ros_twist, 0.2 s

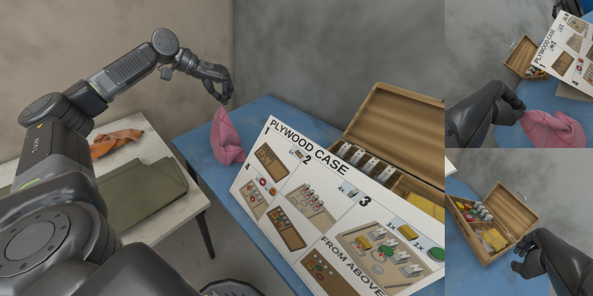R 383 -401 191, 42 8 -91, 89 15 42, 15, tips 15 32 125, 21 62 125, 4 62 125, -13 62 122, -27 64 109. L 514 346 260, 23 -19 -96, -47 84 -27, 0, tips 12 -42 124, 22 -49 125, 4 -49 125, -13 -47 122, -28 -49 110. Base. Head 35 42. Camera 97 48 561, 56 43 -71, 57 -82 -4

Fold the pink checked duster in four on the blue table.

right_twist: {linear: {x: 0.000, y: 0.000, z: 0.000}, angular: {x: 0.00, y: 0.00, z: 0.00}}
right_gripper: {position: 0.015}
right_thumb: {thumb_x: 0.000, thumb_y: 0.000, thumb_z: 0.000}
right_index: {index_x: 0.000, index_y: 0.000, index_z: 0.000}
right_middle: {middle_x: 0.000, middle_y: 0.000, middle_z: 0.000}
right_ring: {ring_x: 0.000, ring_y: 0.000, ring_z: 0.000}
right_little: {little_x: 0.000, little_y: 0.000, little_z: 0.000}
left_twist: {linear: {x: -0.101, y: -0.024, z: 0.164}, angular: {x: -0.23, y: -0.02, z: 0.42}}
left_gripper: {position: 0.000}
left_thumb: {thumb_x: 0.000, thumb_y: 0.000, thumb_z: 0.000}
left_index: {index_x: 0.000, index_y: 0.000, index_z: 0.000}
left_middle: {middle_x: 0.000, middle_y: 0.000, middle_z: 0.000}
left_ring: {ring_x: 0.000, ring_y: 0.000, ring_z: 0.000}
left_little: {little_x: 0.000, little_y: 0.000, little_z: 0.000}
cmd_vel: {linear: {x: 0.000, y: 0.000}, angular: {z: 0.00}}
head: {pan: 0.00, tilt: 0.00}
